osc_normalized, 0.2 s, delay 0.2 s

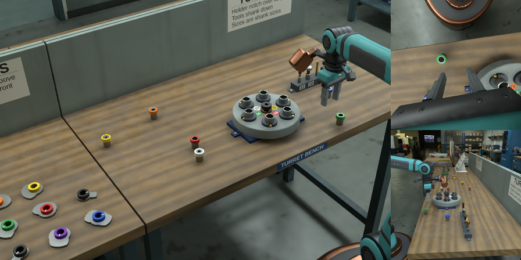R 473 -64 109, 1 1 -100, -16 99 1, 48. Base. Camera -675 1038 1102, 72 -37 -59, -47 -88 -3

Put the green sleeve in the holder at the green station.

[-0.011, -0.030, -0.090, 0.000, 0.000, 0.000, 0.13, 0.000, 0.000, 0.000]
